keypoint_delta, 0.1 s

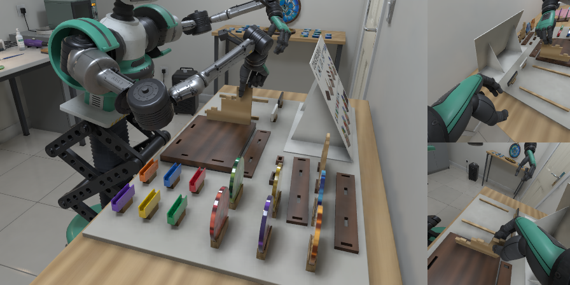R 93 361 1044, -26 96 9, 37 1 93, 3, tips 14 38 124, 24 54 126, 6 56 125, -10 43 56, -22 42 51. L 242 312 1436, -30 92 -23, -60 0 80, 40, tips 15 -19 125, 23 -74 125, 6 -74 125, -10 -40 66, -22 -39 59. Base. Camera 501, 0 46 89, 100 -1 0

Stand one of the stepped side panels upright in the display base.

R500499500502501504499501496t500499501i501501500m500501500r500499500l501500500 L500500500497500504503500496t500500500i500500500m500500500r500500500l500500500 B500500500
